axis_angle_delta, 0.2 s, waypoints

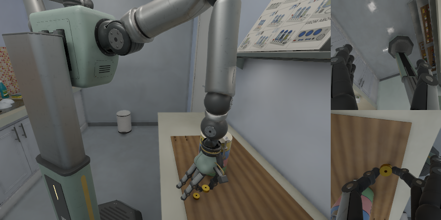R 11 -593 936, 1 -1 -100, -64 77 -1, 22, tips 0 -21 145, 23 90 139, 0 19 147, -23 90 139. L 430 361 1371, 0 0 -100, 0 -100 0, 126, tips 0 76 145, 23 -74 147, 0 -74 147, -23 -74 147. Base. Camera -412 -632 1367, 85 40 -35, 44 -90 2

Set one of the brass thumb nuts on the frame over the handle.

right position: 3.5 -0.4 3.6; rotation: 0.01 0.01 1.00 10.6; gripper: 0.7; thumb: 0.0 0.4 -0.1; index: 0.0 0.0 0.0; middle: 0.0 -0.9 -0.3; ring: 0.0 0.5 -0.4
left position: 0.0 0.0 0.0; rotation: -0.59 -0.79 0.13 0.1
base: 0.0 0.0 0.0
